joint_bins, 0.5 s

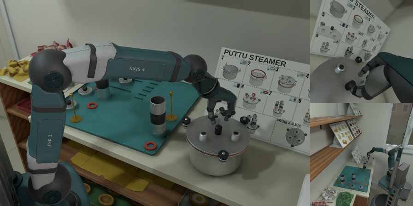R joints 5 5 101 37 0, 590 -35 170, 0 0 -100, 100 -10 0, 17, tips 15 24 124, 16 70 126, 6 43 74. Torso joints 474. Base. Camera 60 -690 781, 35 75 -56, 90 -43 -2

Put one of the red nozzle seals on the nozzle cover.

118 120 135 129 129 107 128 113 128 128 143 128 128 128 128 128 128 128 128
